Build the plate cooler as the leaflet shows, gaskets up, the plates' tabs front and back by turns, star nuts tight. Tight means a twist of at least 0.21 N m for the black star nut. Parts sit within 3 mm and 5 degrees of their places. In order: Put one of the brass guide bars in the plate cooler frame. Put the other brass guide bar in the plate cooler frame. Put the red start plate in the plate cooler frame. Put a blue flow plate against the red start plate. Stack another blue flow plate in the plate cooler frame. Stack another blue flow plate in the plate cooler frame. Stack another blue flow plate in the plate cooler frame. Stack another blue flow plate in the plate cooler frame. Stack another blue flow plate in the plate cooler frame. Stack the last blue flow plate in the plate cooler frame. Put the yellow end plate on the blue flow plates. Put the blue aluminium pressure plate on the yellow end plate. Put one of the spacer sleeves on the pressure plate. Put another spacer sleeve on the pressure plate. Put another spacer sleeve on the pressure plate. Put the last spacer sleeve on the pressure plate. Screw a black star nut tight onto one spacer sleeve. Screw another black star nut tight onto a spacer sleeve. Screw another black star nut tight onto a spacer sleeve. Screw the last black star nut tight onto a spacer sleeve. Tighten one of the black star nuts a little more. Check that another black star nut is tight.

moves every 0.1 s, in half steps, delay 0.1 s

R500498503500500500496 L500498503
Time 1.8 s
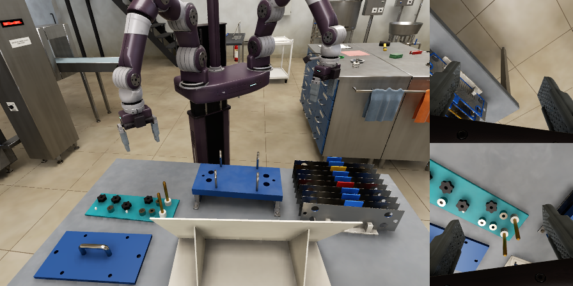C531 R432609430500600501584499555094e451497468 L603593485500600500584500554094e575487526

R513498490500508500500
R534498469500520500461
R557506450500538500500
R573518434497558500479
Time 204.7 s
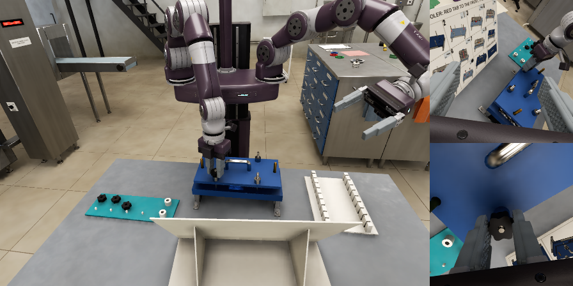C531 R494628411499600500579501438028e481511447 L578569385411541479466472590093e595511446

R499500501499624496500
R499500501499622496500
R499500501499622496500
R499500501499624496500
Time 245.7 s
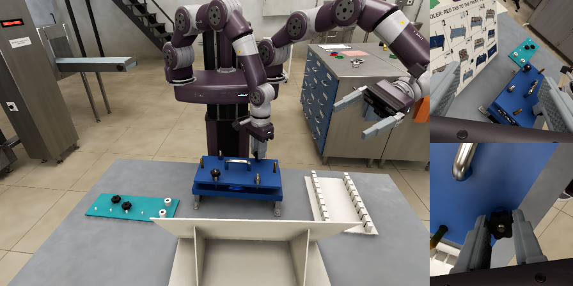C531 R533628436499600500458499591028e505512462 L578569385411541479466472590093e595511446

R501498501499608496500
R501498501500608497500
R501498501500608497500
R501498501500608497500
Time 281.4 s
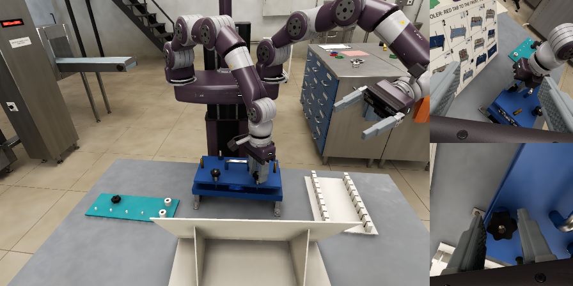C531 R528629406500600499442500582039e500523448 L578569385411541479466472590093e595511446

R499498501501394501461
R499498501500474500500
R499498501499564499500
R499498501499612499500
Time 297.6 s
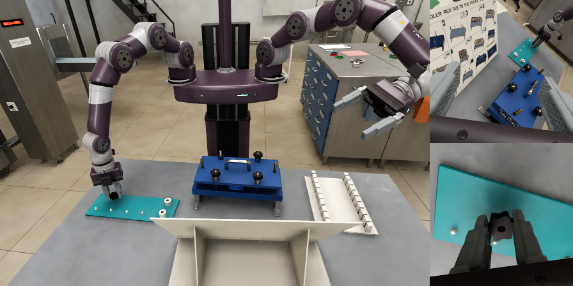C531 R401653415500600499594500533028e420536445 L578569385411541479466472590093e595511446

R500484503
hold
hold
hold
hold
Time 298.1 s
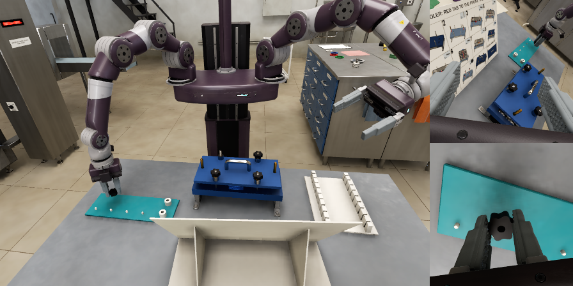C531 R401651415500600500594500533028e420533446 L578569385411541479466472590093e595511446

R501498501
hold
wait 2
R510474504
R521448507500496500500
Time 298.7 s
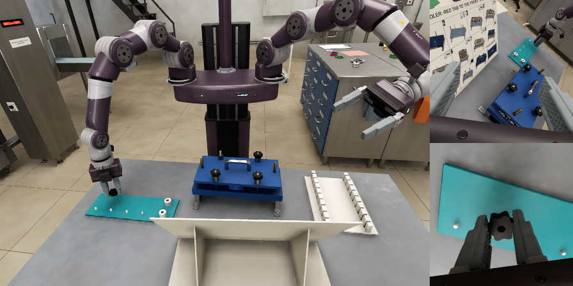C531 R401650415500600500594500533028e420533446 L578569385411541479466472590093e595511446

R547428513500478500500
R572422522501456501500
R592422528501430501500
R600426528503410500500
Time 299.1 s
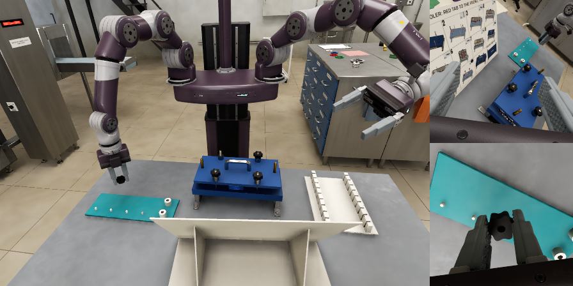C531 R412636418499600499585502552028e427519448 L578569385411541479466472590093e595511446

R599432527503396497500
R593438527503392497500
R590444527501390499500
R589450528501390499500
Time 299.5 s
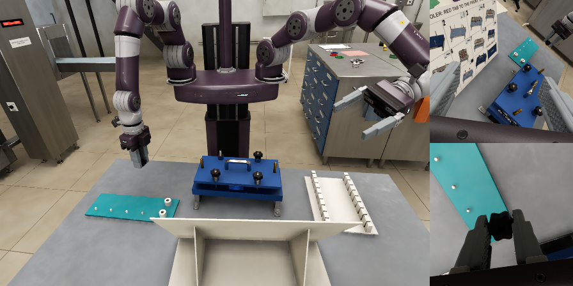C531 R430624422499600500538501593028e440504453 L578569385411541479466472590093e595511446

R589456528501390499500
R590462527501390499500
R592468525501390499500
R594472528501390499500
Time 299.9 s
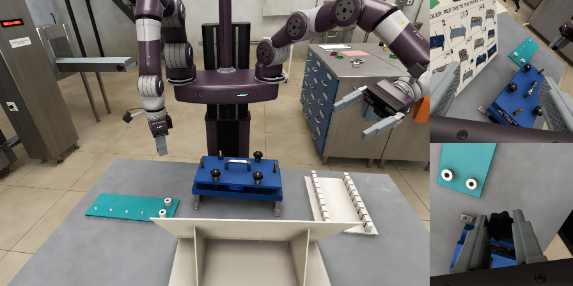C531 R450614428499600500452500588028e453495460 L578569385411541479466472590093e595511446

R599478529501390499500
R606484531501390499500
R614492534501394499500
R620498534500400497500
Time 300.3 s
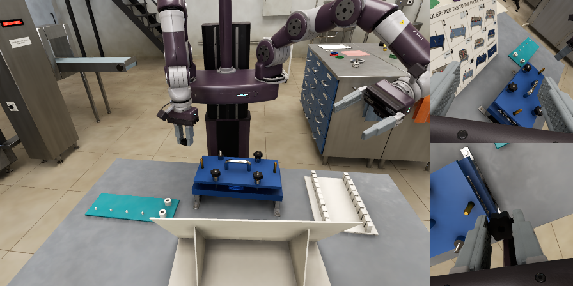C531 R471610434498600500404498529028e465490465 L578569385411541479466472590093e595511446

R620502534500416497500
R610506532501438496500
R583518525501466496500
R549526516
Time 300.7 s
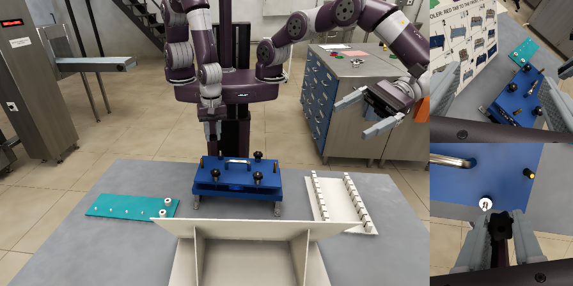C531 R494611440499600500403499476028e478491469 L578569385411541479466472590093e595511446

R523520509500498497500
hold
hold
hold
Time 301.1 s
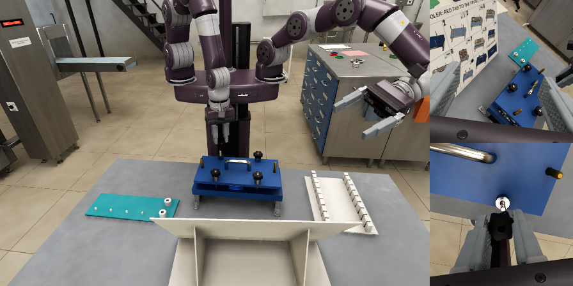C531 R499615441500600500403500474028e483494467 L578569385411541479466472590093e595511446

hold
hold
R497500500
hold
hold
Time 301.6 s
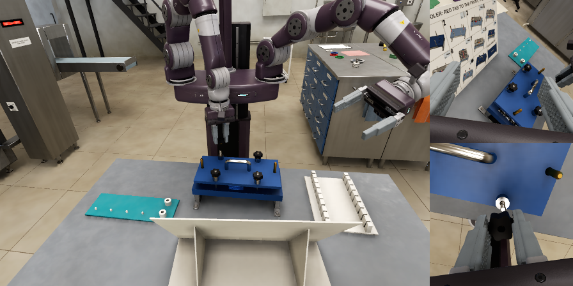C531 R499615441500600500403500474028e483494467 L578569385411541479466472590093e595511446

hold
R497512503
R496526504
R496534504
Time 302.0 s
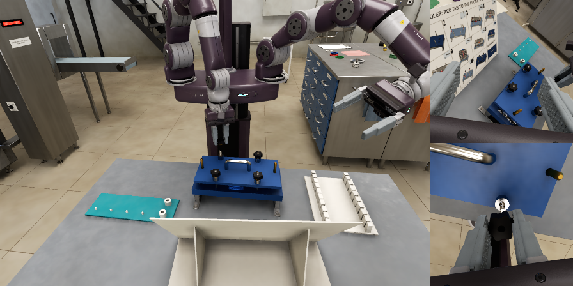C531 R499617441500600500403500474028e483495467 L578569385411541479466472590093e595511446

R499530501
R499526501
R497520503
R497520503
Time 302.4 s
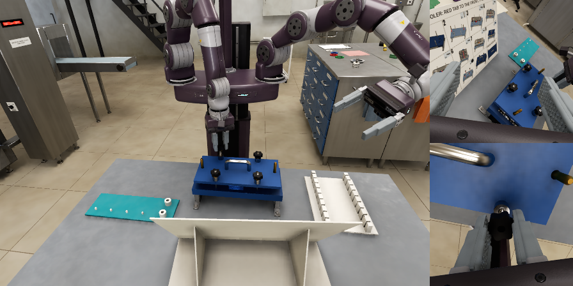C531 R498623441500600500403500474028e485499463 L578569385411541479466472590093e595511446

R499522501
R499518501
R499512501
R499508501
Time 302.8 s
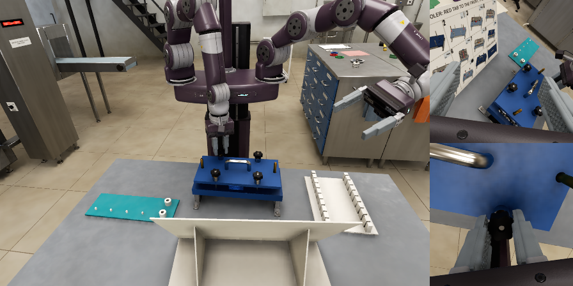C531 R498627441500600500403500474028e487503461 L578569385411541479466472590093e595511446

R499506504
hold
hold
R500504503500548500500
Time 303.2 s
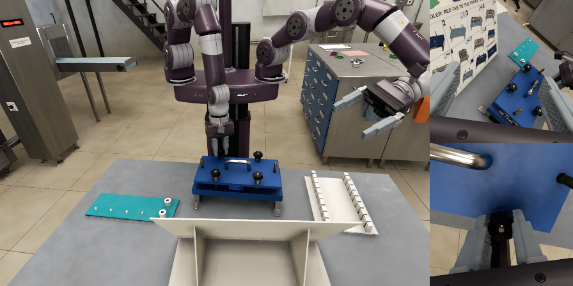C531 R498628441500600500403500474028e487504460 L578569385411541479466472590093e595511446

R500504503500598500500
R500504503499622499500
R500504503499624499500
R500504503500624497500
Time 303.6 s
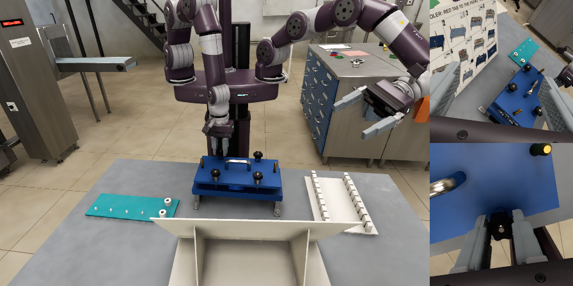C531 R498628441499600500408499539028e487504460 L578569385411541479466472590093e595511446

R500504503500624497500
R500504503499624499500
R500504503500626497500
R500504503500626497500
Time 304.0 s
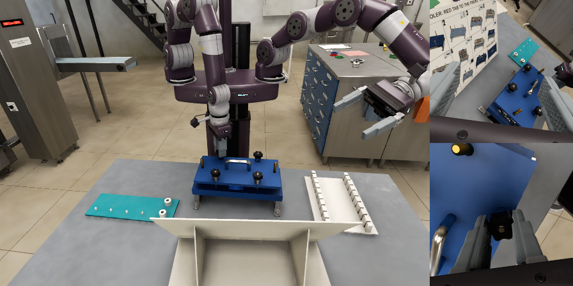C531 R498628441499600500471500596028e487504460 L578569385411541479466472590093e595511446

R500504503499624499500
R500504503499624499500
R500504503500626497500
R500504503499626499500
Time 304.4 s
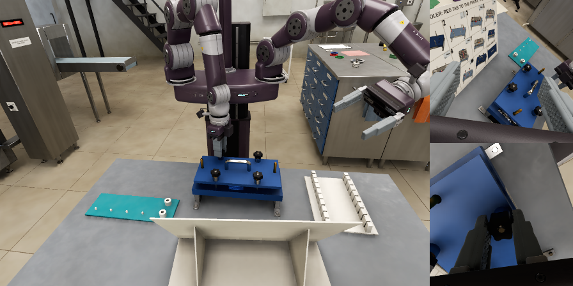C531 R498628441499600500556500583028e487504460 L578569385411541479466472590093e595511445

R500502503499624499500
R500502503497624497500
R500502503497624497500
R500502503497624497500
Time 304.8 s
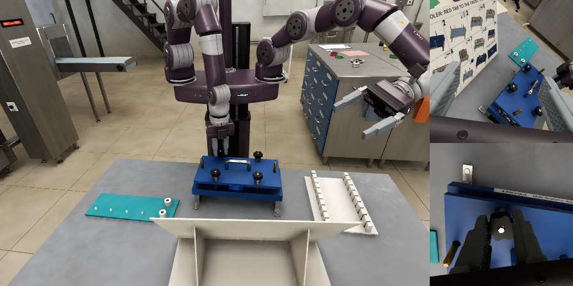C531 R498628441499600500600501509028e487504461 L578569385411541479466472590093e595511445

R500502503500626497500
R500502503500626497500
R500502503499624496500
R500502503499624496500
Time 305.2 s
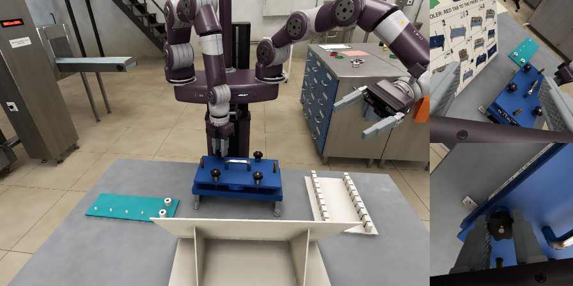C531 R498628441499600500570501428028e487504461 L578569385411541479466472590093e595511446

R500502503497626497500
R500502503499626499500
R500502503499624499500
R500502503499624499500
